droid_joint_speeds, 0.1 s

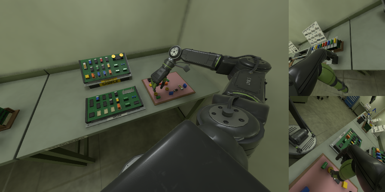R joints 67 83 -73 99 122 -74 -78, 371 -369 79, 0 -1 -100, 6 100 -1, 22, tips 15 21 125, 15 73 125, 6 43 74, -10 40 66, -22 39 59. L joints 66 73 -33 116 71 -98 42, 438 379 263, -1 0 -100, -98 -20 1, 96, tips 15 12 123, 21 -106 124, 4 -106 125, -13 -107 122, -28 -104 102. Torso joints 373. Base. Head -36 51. Camera 82 -46 525, 51 -38 -77, -59 -80 0

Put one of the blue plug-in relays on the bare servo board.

[-0.26, 0.70, -0.13, -0.03, 0.31, 0.50, -0.05, 0.76, 0.000, 0.000, 0.000, 0.000, 0.000, 0.000, 0.000, 0.000, 0.000, 0.000, 0.000, 0.000, 0.000, 0.000, 0.000, 0.00, 0.00, 0.00, 0.00, 0.00, 0.00, 0.00, 0.00, 0.000, 0.000, 0.000, 0.000, 0.000, 0.000, 0.000, 0.000, 0.000, 0.000, 0.000, 0.000, 0.000, 0.000, 0.000, 0.000, 0.000, 0.000, 0.00, 0.00, 0.00]
